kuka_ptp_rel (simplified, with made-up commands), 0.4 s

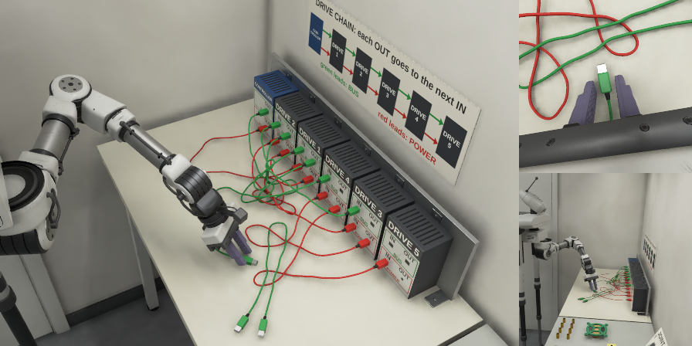R joints -68 97 103 133 -74 -47 -26, 669 -57 25, 36 -36 -86, -70 -71 0, 27. Torso joints 611. Base. Camera 337 -820 1053, 32 66 -68, 90 -43 1

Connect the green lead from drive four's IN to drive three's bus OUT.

PTP_REL {A1 0.27, A2 -0.47, A3 0.53, A4 -0.32, A5 0.69, A6 0.08, A7 -0.11}
GRIP(0.0)
